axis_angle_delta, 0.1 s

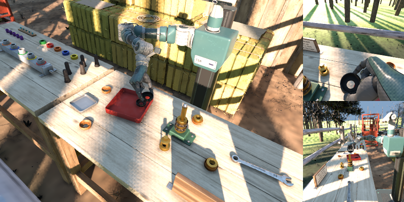R 533 -94 157, 6 54 -84, 99 -11 0, 33, tips 15 14 124, 14 79 125, 7 45 63, -10 43 56, -22 42 51. Base. Camera 1125 300 731, -65 -40 -65, -56 83 5

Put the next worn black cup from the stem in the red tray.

position: 0.2 -4.7 -4.8; rotation: -0.04 -0.01 -1.00 10.5; gripper: 1.8; thumb: 0.1 2.5 -0.5; index: 0.3 -2.6 -0.6; middle: 0.0 0.0 0.0; ring: 0.0 0.0 0.0; little: 0.1 -0.1 0.0
base: 0.0 0.0 0.0
